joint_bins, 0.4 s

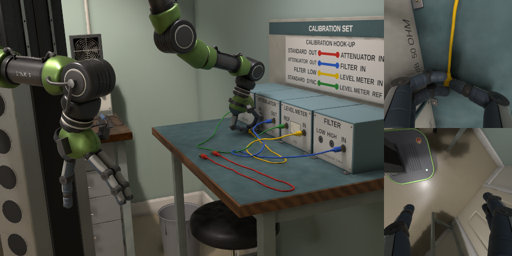R joints 5 -35 120 0 -112 0, 215 -233 927, 23 -2 -97, 97 -9 23, 126, tips 0 -75 146, 12 74 147, -12 74 147. L joints 59 16 58 -13 -93 -24, 304 625 844, 21 21 -96, -82 -50 -29, 0, tips 0 10 126, 12 -10 129, -12 -4 123. Torso joints 816. Base. Camera 707 -903 1257, -37 90 -24, 93 37 -5

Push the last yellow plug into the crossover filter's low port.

129 128 128 128 128 127 255 128 128 128 128 128 128 128 128 128 130 114 151 127 120 124 0 128 126 127 128 132 126 128 130 128 128 128 128 128
